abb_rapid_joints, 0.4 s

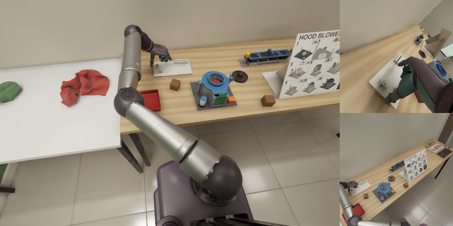R joints -43 84 -89 46 46 82 75, 710 106 49, 2 -6 -100, 24 -97 6, 71, tips 15 -11 123, 15 105 124, 6 43 75, -10 40 66, -22 39 60. Torso joints 656. Base. Camera 11 147 646, 51 -7 -86, -13 -99 0
MoveAbsJ [-43.4,83.7,-88.8,46.0,46.0,81.6,75.1], vmax, fine, tool0;
g_MoveTo 70.8;
Set_thumb [14.5,-11.5,123.1];
Set_index [15.4,105.3,123.9];
Set_middle [6.2,43.3,74.6];
Set_ring [-10.2,40.0,65.9];
Set_little [-21.6,38.6,59.7];
Set_torso [655.5];
Set_base [0.0,0.0,0.0];

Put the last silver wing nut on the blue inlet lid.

MoveAbsJ [-41.9,83.2,-87.8,43.3,45.1,82.7,70.4], vmax, fine, tool0;
g_MoveTo 51.6;
Set_thumb [14.5,4.9,123.9];
Set_index [15.0,91.9,125.3];
Set_middle [6.2,43.3,74.3];
Set_ring [-10.4,40.0,65.7];
Set_little [-20.9,38.7,59.0];
